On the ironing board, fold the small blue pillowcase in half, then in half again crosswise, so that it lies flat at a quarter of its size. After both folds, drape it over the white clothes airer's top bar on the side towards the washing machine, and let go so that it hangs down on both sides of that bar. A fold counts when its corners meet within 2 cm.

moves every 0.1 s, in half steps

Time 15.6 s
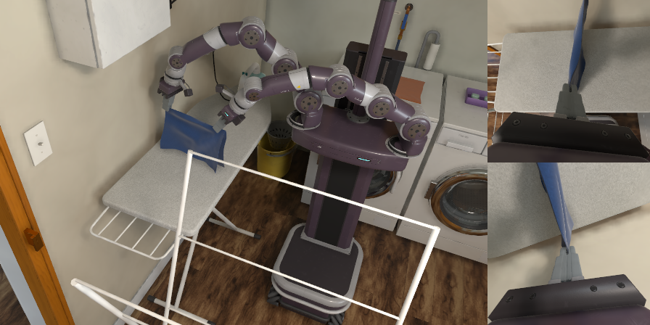C539 R438720598475596510445494417003e516640592 L488722566448584517554517582003e586662555

R518446526496526505500 L487446489475520514500
R519464529497526503500 L483466489475520516500
R519478529497526503500 L480480490477520517500
R519484529497526503500 L479486492477522517500
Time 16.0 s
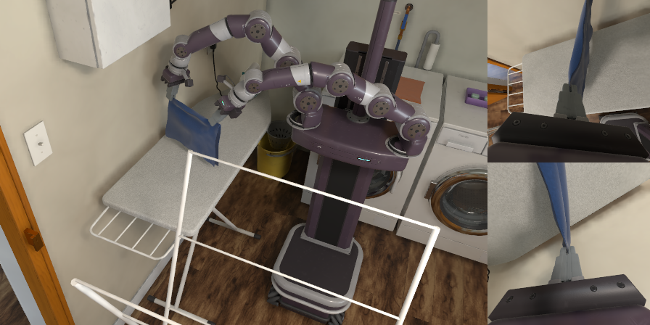C539 R441714604474596512432491427003e521635594 L484716565442581511562535570003e587661556

R522490527497526503500 L479490494474522518500
R522492527497526503500 L479492494476520519500
R521494529497526503500 L479494494476520519500
R520496527498526506500 L477496493478520519500
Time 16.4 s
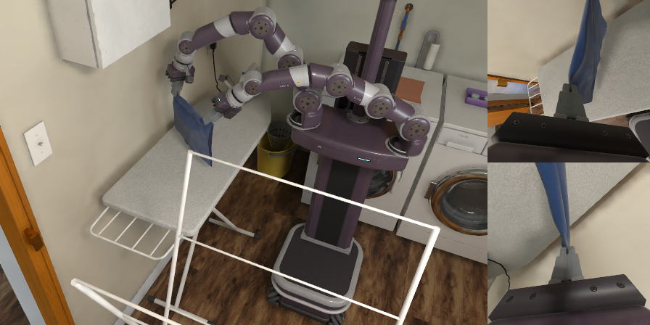C539 R445712610474596514418486444003e524633596 L478714563432573507566557549003e586662556

R522498526499528504500 L476496495478520519500
R524498526499528504500 L476498495480520520500
R525500524499528504500 L475500497481520523500
R528500523498528506500 L477500500482520525500
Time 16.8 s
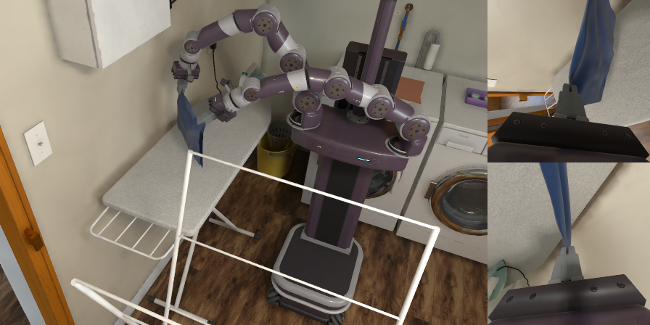C539 R450712616474595518409483463003e528631597 L472715562423563507562573529003e585664556

R530502522499530504500 L476500502482520525500
R532504518499530504500 L476504502484520526500
R534508517499530504500 L475506503487520527500
R535510515500530504500e506496502 L476508502489520530500e489546489
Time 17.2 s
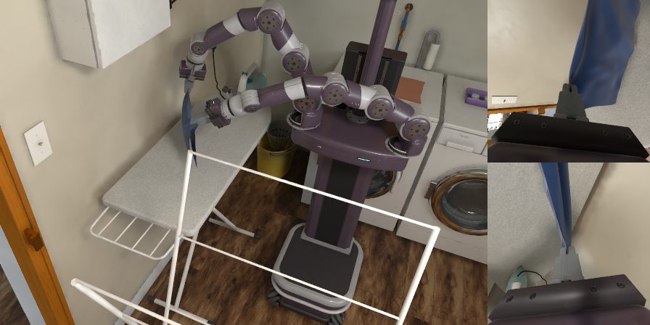C539 R456714620476594522404479484003e531629597 L466716563414549513550586511003e584669555

R540512513500530504500e511492500 L477510500489522530500e492570486
R546516509499532502500e504496500 L479514499491522529500e494592483
R556524504500534500500e504498501 L485522499493526523500e491600477
R565532499500536500500 L493530495494528517500
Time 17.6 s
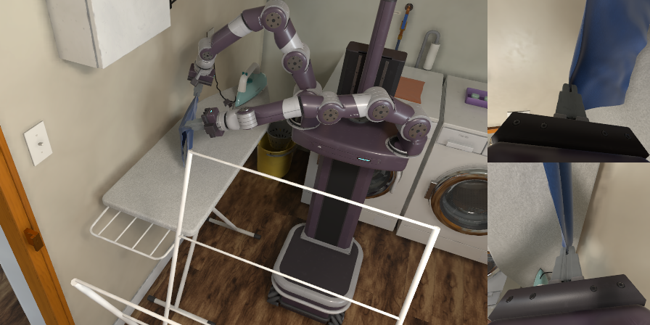C539 R466719621480594527403477508003e534627597 L461721563410535527536593497003e582685551

R572540491501532498500 L506538489495528507500
R577546482500528496500 L520544486499526497500
R578548476500522494500 L533548480498522493500
R578548476501518492500 L542550475497518490500
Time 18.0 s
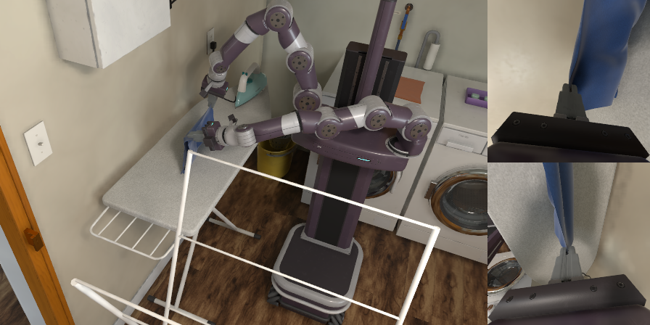C539 R482729617488595530406479527003e537625595 L466731561418537543536593489003e581696545

R576548473499514491500 L546548475498516489500
R575550471499512491500 L549548473498514489500
R575550471499510491500 L552550470498512489500
R575550471499510491500 L554550471496512488500
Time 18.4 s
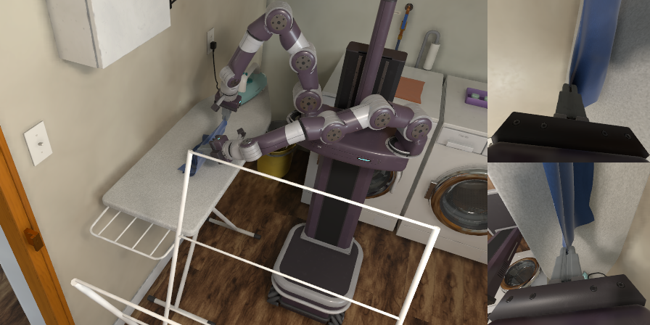C539 R495739612494595530407484534003e537626593 L474741556425543550541590484003e584696539

R575552471499510491500 L554550471496512488500
R573554472499508491500 L554552471497510486500
R572556474497504490500 L559556469495506485500
R570556473497502490500 L561556468495502485500
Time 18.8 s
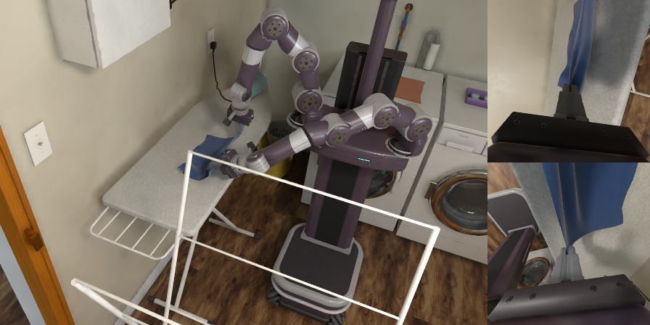C539 R511752604502596528409490540003e533630590 L488754550435553555549584478003e586696535

R570556473499500491500 L563556468496502483500
R568556474499500491500 L561554468494502483500
R556548481499500491500 L551546472494500487500
R544536487498500493522 L538534480495500490523
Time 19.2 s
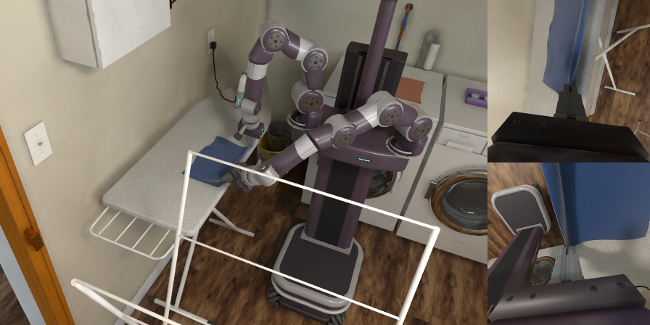C539 R523763599507596527409495540003e533639586 L499765545442560554557578475003e590694532

R526520495 L522518487
hold
R504500501
hold
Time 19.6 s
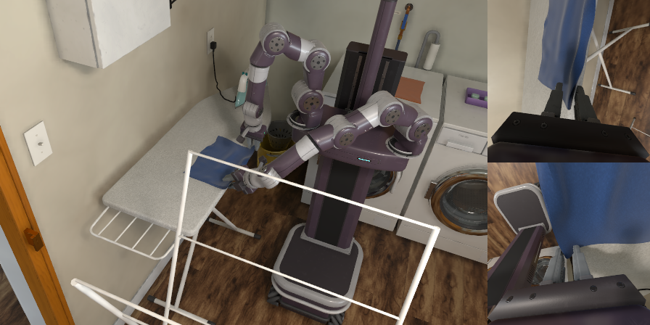C539 R525765599508596527409496540025e534642585 L501767544443562554559577474026e590694531

hold
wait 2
R503494499 L504496500
R507478494e522486500 L516484491
R506462489500496500500e537472497 L528470483501498498500
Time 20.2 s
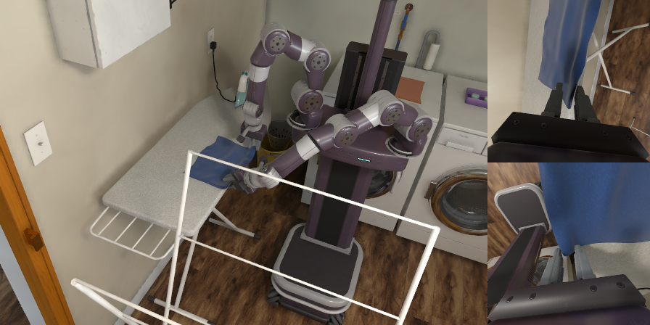C539 R525763598508596527409496540025e536640585 L502766543443562553559577474026e591692530

R497454486498486499500 L534460489507488494500
R482456487498476499505 L530458501511480489505
R469466491498468499500 L521468512512474485500
R464474493499466497503 L514474518513472483503
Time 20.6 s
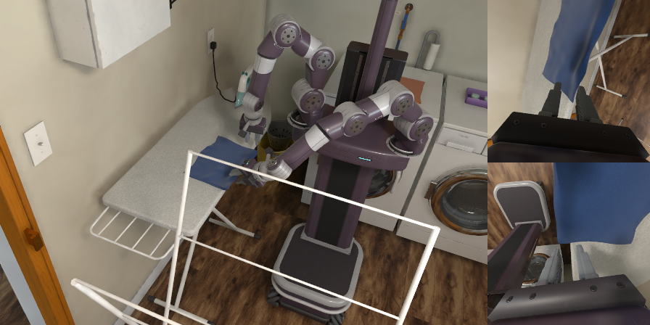C539 R522754595504596527403497525030e542633584 L508758542440563549567573487031e596681532

R464480495499466497500 L511478521513472482500
R464484495496466499503 L509480523515472482500
R462484494496466499500 L508482524515472484500
R462484494498466499503 L508482524515472484505
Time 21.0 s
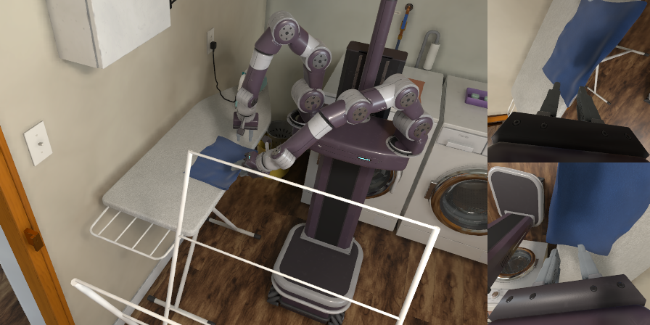C539 R513750593499597525400500499036e540631584 L509754547438566543576564510034e598672536

R464486495498466499500 L508484524513472483500
R464486495498466499503 L508486524513472483503
R464488495498466499500 L509488523515472484500
R464488495498466499503 L508488524515472484503
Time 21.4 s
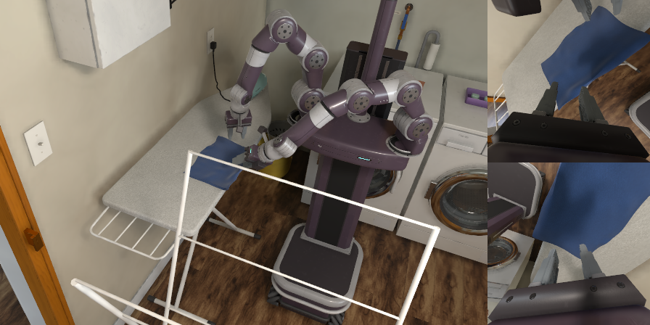C539 R505748592494597524403501474042e539630584 L510751552438569536578553533042e599666541

R462488494498466499500 L508490524513472483500
R462490494498466499503 L508492524513472482503
R462490494496466500500 L509494523515472482500
R462490494496466500500 L509494523515472484503
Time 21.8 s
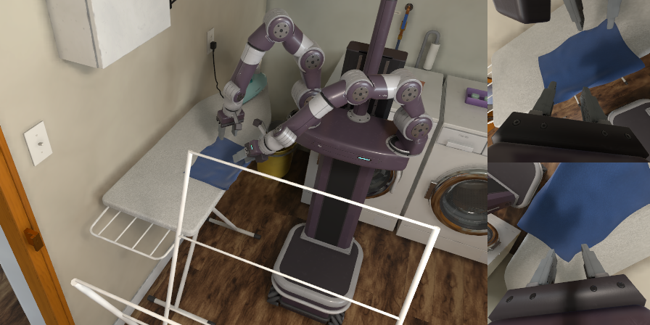C539 R496746591490598519413501450048e536630585 L512750557440574530575538555048e598661546

R464492493498466499500 L510496525513472483500
R464492493498466499505 L510498525513472483503
R464494493498466499500 L508500524515472484500
R464494495498466499503 L509500523515472484500
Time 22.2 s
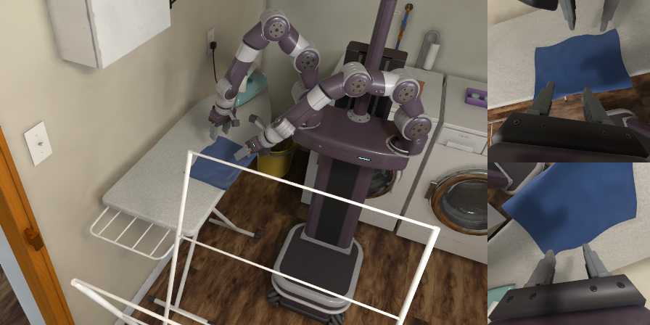C539 R489745589487598515427501432053e533630586 L513749561443578526566525571054e597656550

R464494493498466499500 L510502523513472483500
R464494493498466499503 L510502523513470483505
R466494494498468499500 L510500523515472484500
R468494494498470499500 L510500523514474486500
